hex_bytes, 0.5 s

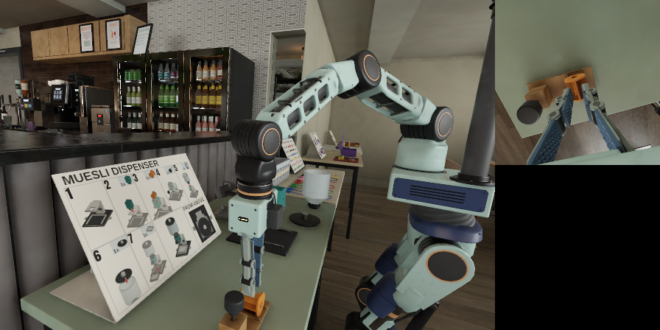R 25 308 436, 3 100 6, 40 -7 91, 20. Base. Camera 383, 1 17 98, 100 -5 0

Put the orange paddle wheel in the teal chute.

8017FE8A6800800800DB8800800800
